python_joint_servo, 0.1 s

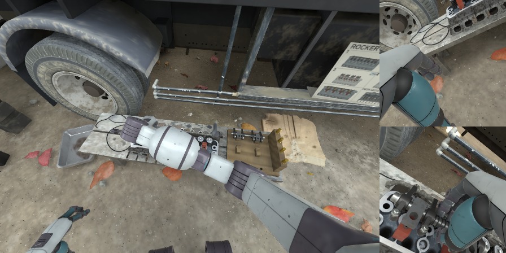R joints 69 4 -61 91 -6 -94 73, 699 161 507, 0 -1 -100, 96 -26 0, 15, tips 22 41 153, 34 77 154, 8 77 154. L joints -28 31 25 135 30 -37 10, 282 423 493, 0 0 -100, -100 0 0, 119, tips 21 13 152, 30 -130 154, 6 -130 154. Torso joints 253. Base. Head -6 55. Camera 258 -7 1189, 57 -6 -82, -10 -100 0
right.servo_j([1.209, 0.068, -1.068, 1.592, -0.113, -1.640, 1.282])
right.gripper.move(0.015)
right.move_thumb(0.022, 0.041, 0.153)
right.move_index(0.034, 0.077, 0.154)
right.move_middle(0.008, 0.077, 0.154)
left.servo_j([-0.495, 0.536, 0.432, 2.354, 0.529, -0.650, 0.174])
left.gripper.move(0.119)
left.move_thumb(0.021, 0.013, 0.152)
left.move_index(0.030, -0.130, 0.154)
left.move_middle(0.006, -0.130, 0.154)
torso.move(0.253)
base.move(0.000, 0.000, 0.000)
head.move(-0.100, 0.965)

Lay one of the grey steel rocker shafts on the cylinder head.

right.servo_j([1.200, 0.071, -1.073, 1.586, -0.127, -1.625, 1.289])
right.gripper.move(0.000)
right.move_thumb(0.026, 0.076, 0.137)
right.move_index(0.031, 0.059, 0.148)
right.move_middle(0.007, 0.059, 0.145)
left.servo_j([-0.496, 0.535, 0.432, 2.354, 0.528, -0.649, 0.174])
